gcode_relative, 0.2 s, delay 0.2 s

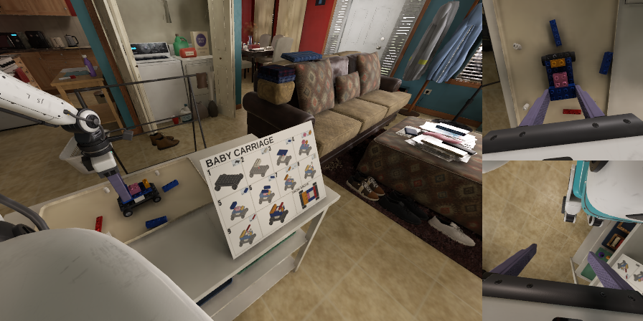R 242 -185 285, 0 0 -100, 0 100 0, 128. L 241 612 83, 0 0 -100, -27 -96 0, 62. Base. Head 35 38. Camera 141 49 530, 65 45 -62, 57 -82 0

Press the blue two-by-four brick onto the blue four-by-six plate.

T2 G91 G1 X-0.5 Y0.3 Z0.0 A-0.1 B-0.1 C0.0 S77.3
